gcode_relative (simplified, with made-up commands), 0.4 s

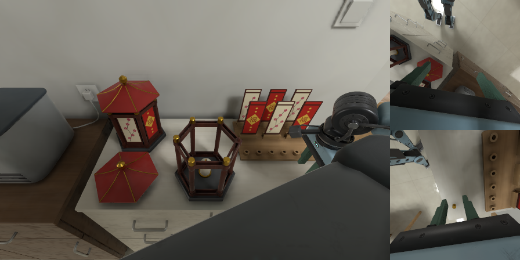R 236 -439 139, 1 1 -100, 92 -38 0, 35. L 269 226 373, 0 0 -100, 0 100 0, 110. Base. Head -23 46. Camera 109 -31 579, 64 -27 -72, -39 -92 0

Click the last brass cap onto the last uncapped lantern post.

T1 G91 G1 X-45.0 Y-60.4 Z-53.3 A-0.2 B0.5 C0.0 S35.4
